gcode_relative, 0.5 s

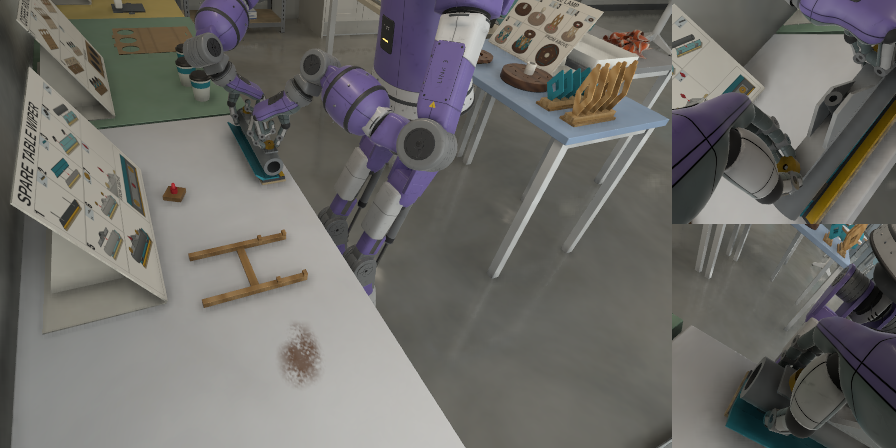R 314 -192 835, 0 0 -100, -100 2 0, 43, tips 14 18 124, 23 76 125, 6 77 125, -10 43 56. L 314 -7 873, 0 0 -100, -93 38 0, 16, tips 19 -31 124, 23 -63 125, 6 -63 125, -10 -44 55. Base. Camera 615 851 1428, -39 -64 -66, -90 43 11

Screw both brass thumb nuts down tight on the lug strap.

T1 G91 G1 X-0.2 Y0.1 Z18.1 A0.0 B0.0 C0.4 S51.7
T1 M100 (thumb) -2.0 -27.2 5.7
T1 M100 (index) 0.7 16.6 2.5
T1 M100 (middle) 0.2 16.5 2.9
T1 M100 (ring) 0.0 -1.1 0.5
T2 G91 G1 X-0.5 Y0.1 Z0.1 A-0.3 B0.0 C19.0 S25.5
T2 M100 (thumb) 3.1 24.6 6.9
T2 M100 (index) 1.3 -16.0 4.0
T2 M100 (middle) 0.2 -14.9 4.1
T2 M100 (ring) 0.0 0.5 1.0
